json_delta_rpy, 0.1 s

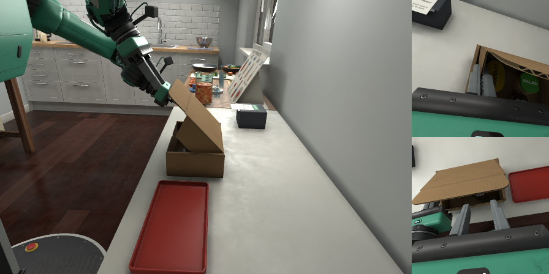R 501 10 241, 55 -8 -83, -14 -99 0, 36. L 593 143 125, 83 -8 -55, -6 -100 7, 2. Base. Camera 546 -657 383, 12 90 -41, 99 -11 4

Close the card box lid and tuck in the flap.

{"right": {"position": {"x": 10.5, "y": 8.2, "z": 5.8}, "rotation": {"roll": 0.7, "pitch": 3.7, "yaw": 0.0}, "grip": 0.64}, "left": {"grip": 0.04}}
